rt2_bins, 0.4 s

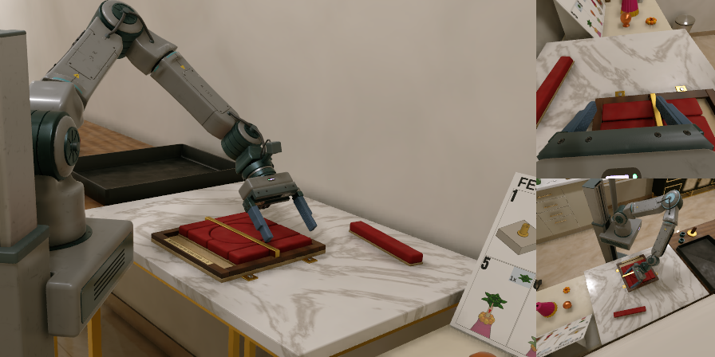R 280 -416 55, -53 -52 -67, -70 71 0, 106. Base. Camera -1009 -482 515, 96 8 -27, 10 -99 4

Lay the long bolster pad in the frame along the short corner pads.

0 150 84 144 128 128 116 154 128 128 128
